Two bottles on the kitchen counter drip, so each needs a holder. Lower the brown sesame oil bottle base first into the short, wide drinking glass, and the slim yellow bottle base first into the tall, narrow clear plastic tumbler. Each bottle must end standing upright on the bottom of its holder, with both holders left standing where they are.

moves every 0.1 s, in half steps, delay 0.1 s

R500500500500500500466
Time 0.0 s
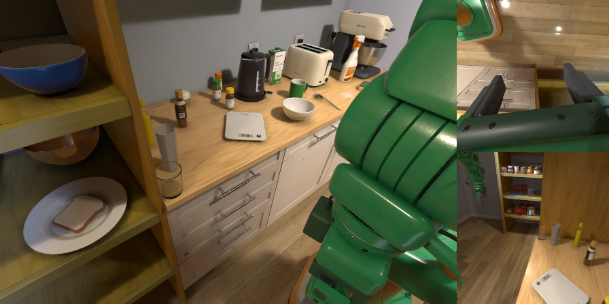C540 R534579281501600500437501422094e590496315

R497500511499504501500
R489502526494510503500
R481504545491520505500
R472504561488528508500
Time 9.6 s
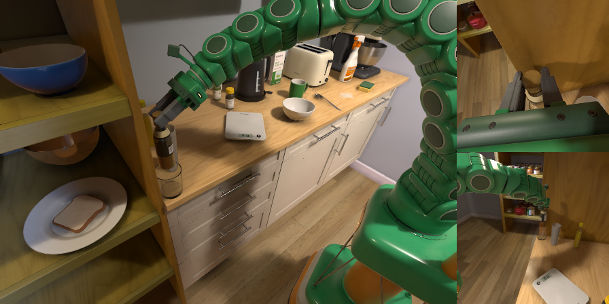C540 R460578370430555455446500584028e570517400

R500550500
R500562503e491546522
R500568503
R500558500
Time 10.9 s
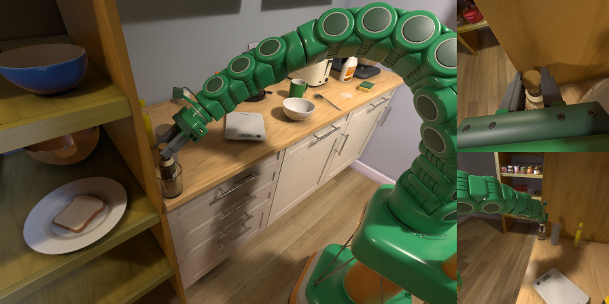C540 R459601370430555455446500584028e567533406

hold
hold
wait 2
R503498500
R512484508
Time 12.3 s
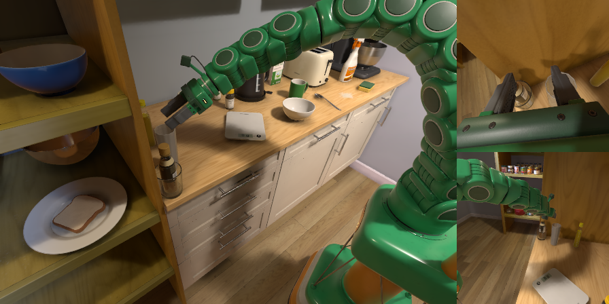C540 R460587390422555471466500594057e574521407

R451494583500536503500
R451502586500536503500
R450510587500538503500
R453516584501536501500
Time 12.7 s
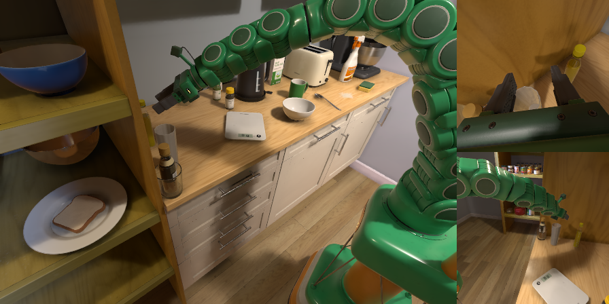C540 R450586408417555493492500600057e566520403

R459516576501532501500
R466518561501526501500
R476514542500518503500
R486504521
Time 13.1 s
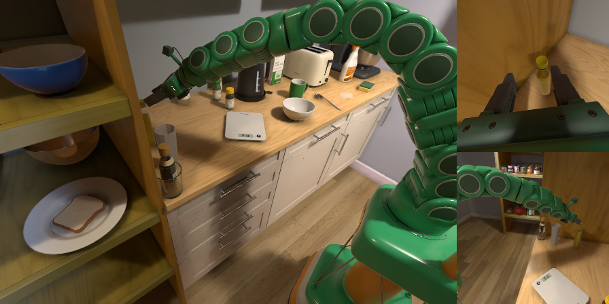C540 R441590425417555513515500599057e555524398

hold
hold
hold
R484510504
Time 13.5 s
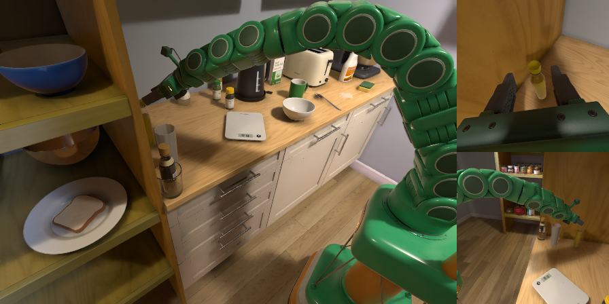C540 R439590428417554516519500598057e553526397

R470520509
R463526510
R461522511
R466516507
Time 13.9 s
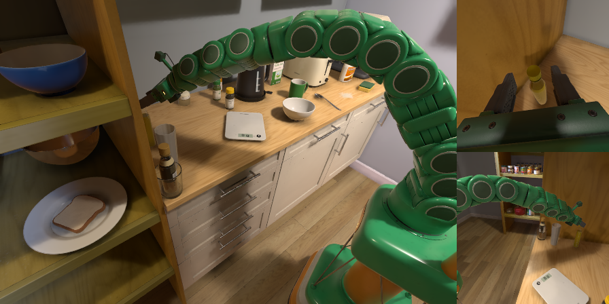C540 R432595429417554516519500598057e548531398

R473516503500500500500
R486510502
R494502500
hold
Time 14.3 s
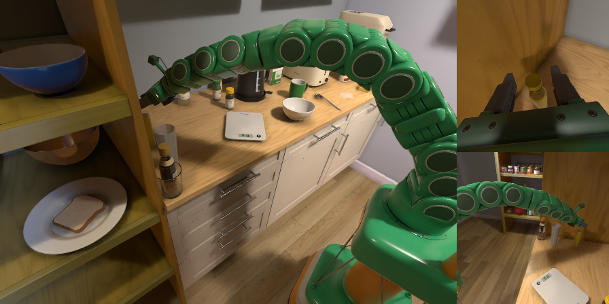C540 R428598431418554516519500598057e543536399

R500498500500500500463
R500498500
hold
hold
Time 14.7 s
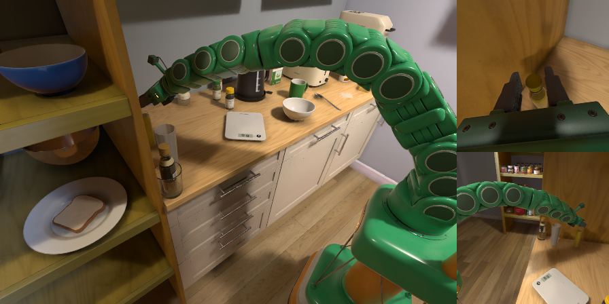C540 R427598430418554516519500598031e543536399

hold
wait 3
R501478499
R504452496
R513426485
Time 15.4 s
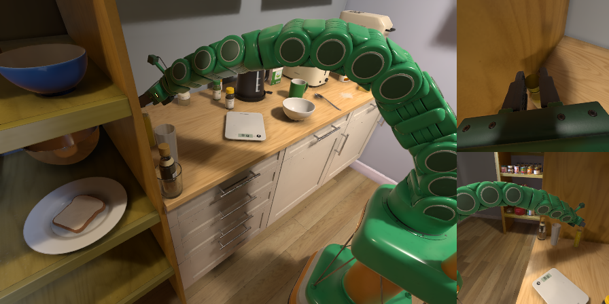C540 R428596430418554516519500598023e543535398

R521412473
R527406467
R531404463
R534404463
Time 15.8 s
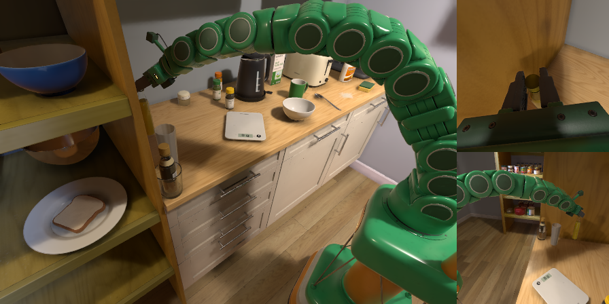C540 R432578425418554516519500598023e549525392

R536408456
R543416446
R548428440
R554452431
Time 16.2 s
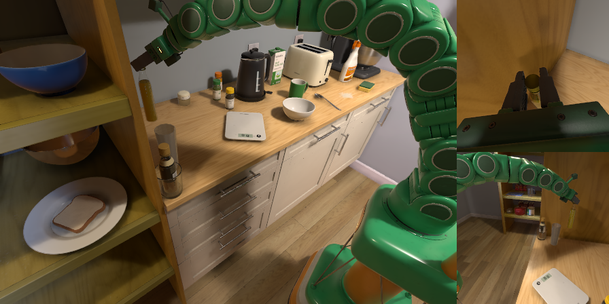C540 R440558416417554516519500598023e559512383

R555476430
R545494442
R530504462
R515504481
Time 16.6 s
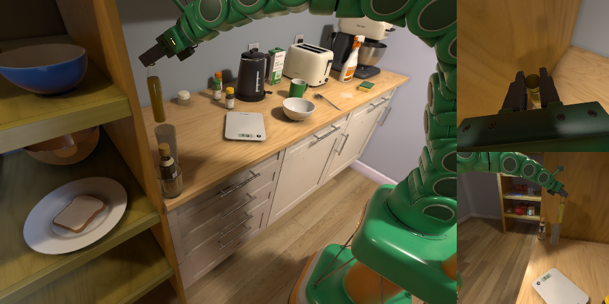C540 R451552402417554516519500598023e570504370

R506502495
hold
hold
R501516501
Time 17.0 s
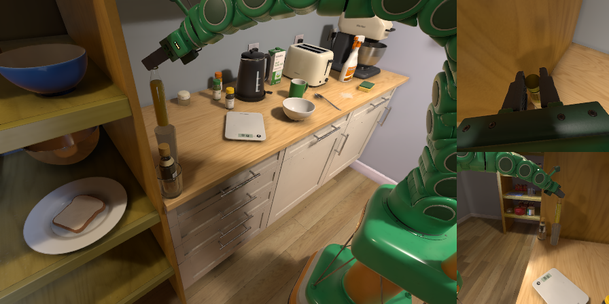C540 R453553399418554516519500598023e572504367

R501536504
R503546503
R500548500
R500562500
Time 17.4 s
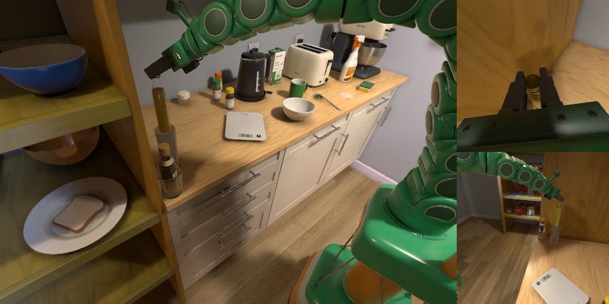C540 R453559400418554516519500598023e571505369

R501580501500500500500
R499584501
R500584500
R501584501
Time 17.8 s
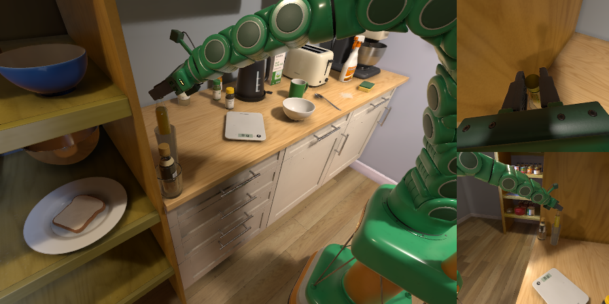C540 R453575400417554516519500598023e568511373

R499574501
R500560500
R503540500
R501526499
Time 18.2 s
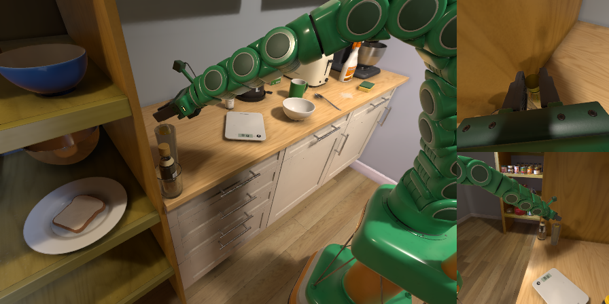C540 R453592400417554516519500598023e564518380

R500518500
R500508503
hold
hold
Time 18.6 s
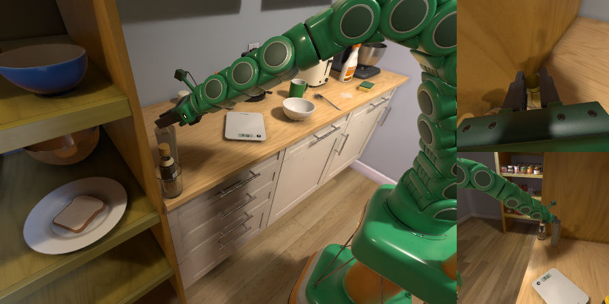C540 R453597400417554516519500598023e563520382

hold
R500502500500500500534
hold
hold
hold
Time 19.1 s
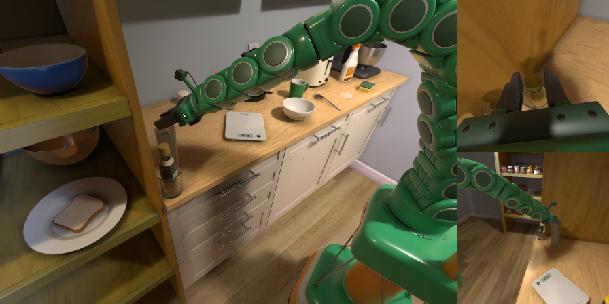C540 R453597400417554516519500598043e563521382

hold
hold
R507490499
R520476495
R536460491
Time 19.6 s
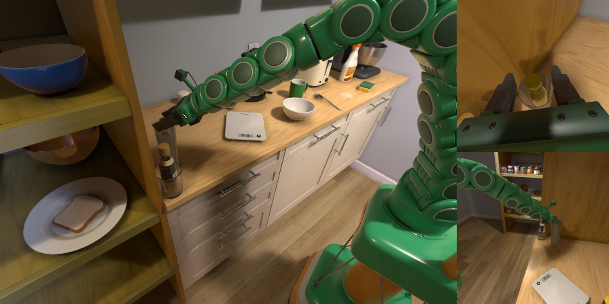C540 R454596400417554516519500598057e564520382

R551442491
R560434491
R560436491
R551444491
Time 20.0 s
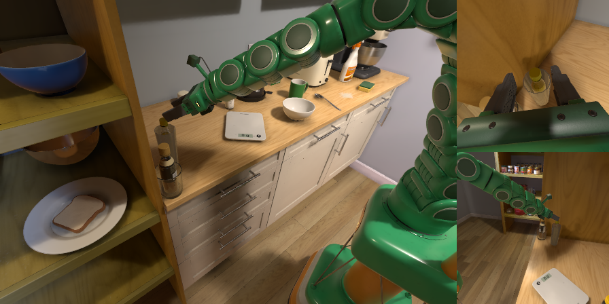C540 R464585398417554516519500598057e575511378

R539460492
R523474495
hold
hold
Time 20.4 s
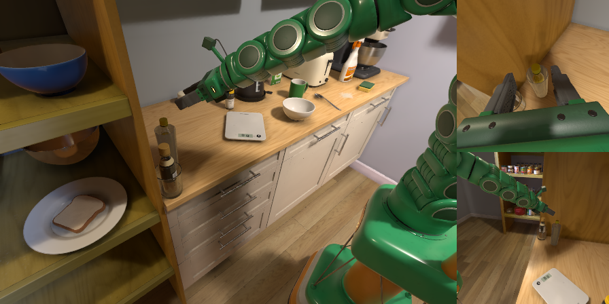C540 R473575396417554516519500598057e585504373

hold
hold
hold
hold
